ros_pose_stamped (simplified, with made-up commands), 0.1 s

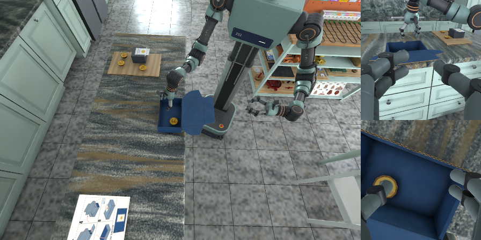R 585 -324 1013, 20 -20 -96, -66 -75 2, 76, tips 0 -47 145, 12 46 146, -12 46 146. L 428 153 1129, 18 -98 -10, -98 -17 -2, 32, tips 0 25 145, 12 -24 146, -12 -24 147. Base. Camera 1066 -7 1910, -42 -17 -89, -45 89 3
right_pose: {position: {x: 0.5848, y: -0.3240, z: 1.0127}, orientation: {x: 0.926, y: -0.349, z: 0.129, w: 0.060}}
right_gripper: {position: 0.0758}
right_thumb: {thumb_x: 0.0000, thumb_y: -0.0469, thumb_z: 0.1455}
right_index: {index_x: 0.0115, index_y: 0.0460, index_z: 0.1465}
right_middle: {middle_x: -0.0115, middle_y: 0.0460, middle_z: 0.1465}
left_pose: {position: {x: 0.4283, y: 0.1529, z: 1.1291}, orientation: {x: 0.564, y: -0.482, z: 0.518, w: 0.425}}
left_gripper: {position: 0.0321}
left_thumb: {thumb_x: 0.0000, thumb_y: 0.0254, thumb_z: 0.1452}
left_index: {index_x: 0.0115, index_y: -0.0235, index_z: 0.1462}
left_middle: {middle_x: -0.0115, middle_y: -0.0240, middle_z: 0.1468}
base: {forward: 0.0000, left: 0.0000, turn_left: 0.000}

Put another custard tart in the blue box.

right_pose: {position: {x: 0.5700, y: -0.3567, z: 1.0138}, orientation: {x: 0.951, y: -0.275, z: 0.128, w: 0.050}}
right_gripper: {position: 0.0761}
right_thumb: {thumb_x: 0.0000, thumb_y: -0.0471, thumb_z: 0.1455}
right_index: {index_x: 0.0115, index_y: 0.0464, index_z: 0.1464}
right_middle: {middle_x: -0.0115, middle_y: 0.0465, middle_z: 0.1464}
left_gripper: {position: 0.0317}
left_thumb: {thumb_x: 0.0000, thumb_y: 0.0255, thumb_z: 0.1452}
left_index: {index_x: 0.0115, index_y: -0.0239, index_z: 0.1463}
left_middle: {middle_x: -0.0115, middle_y: -0.0235, middle_z: 0.1460}
base: {forward: 0.0002, left: 0.0002, turn_left: 0.000}
